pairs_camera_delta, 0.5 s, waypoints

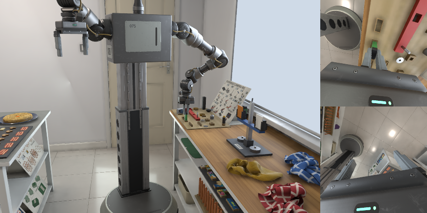R -349 -217 1075, -1 97 26, -62 20 -76, 110. L 190 46 1971, 0 97 26, 99 -4 16, 13. Base. Camera 629, 0 -97 -26

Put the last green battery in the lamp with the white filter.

R: position x=+1 y=+0 z=-1 rotation rx=+0.1 ry=+0.0 rz=+0.1 | L: position x=+6 y=-35 z=-44 grip=-13 | base forward=+0 left=+0 turn_left=+0.0
